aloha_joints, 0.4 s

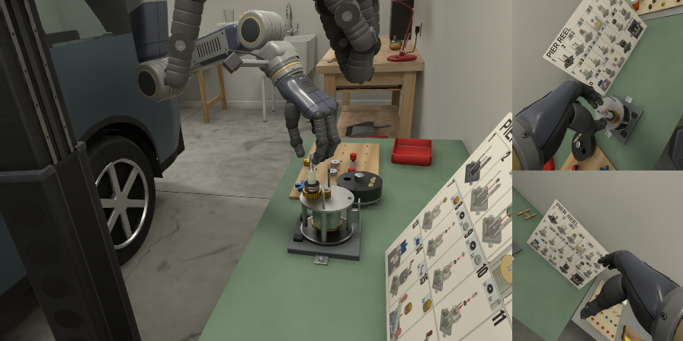R joints 92 49 -53 120 60 -100 1, 369 -393 1248, 0 0 -100, 100 0 0, 96, tips 15 -12 123, 21 106 124, 4 106 125, -13 107 122, -28 104 102. L joints -33 5 4 100 7 -69 -12, 412 -19 1028, 0 0 -100, -76 65 0, 26, tips 15 -26 124, 24 -67 125, 7 -68 125, -10 -40 66, -21 -39 59. Torso joints 817. Base. Camera 389 -649 1288, -11 90 -42, 99 8 -8
[-0.581, 0.093, 0.075, 1.746, 0.124, -1.205, -0.217, 0.27, 0.015, -0.026, 0.124, 0.024, -0.067, 0.125, 0.007, -0.068, 0.125, -0.010, -0.040, 0.066, -0.021, -0.039, 0.059, 1.613, 0.855, -0.923, 2.102, 1.054, -1.738, 0.013, 1.00, 0.015, -0.012, 0.123, 0.021, 0.106, 0.124, 0.004, 0.106, 0.125, -0.013, 0.107, 0.122, -0.028, 0.104, 0.102, 0.817, 0.000, 0.000, 0.000]

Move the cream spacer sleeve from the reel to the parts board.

[-0.576, 0.062, 0.072, 1.659, 0.137, -1.088, -0.238, 0.27, 0.015, -0.026, 0.124, 0.024, -0.067, 0.125, 0.007, -0.068, 0.125, -0.010, -0.040, 0.066, -0.021, -0.039, 0.060, 1.614, 0.855, -0.922, 2.102, 1.054, -1.738, 0.011, 1.00, 0.015, -0.012, 0.123, 0.021, 0.106, 0.124, 0.004, 0.106, 0.125, -0.013, 0.107, 0.122, -0.028, 0.104, 0.102, 0.817, 0.000, 0.000, 0.000]
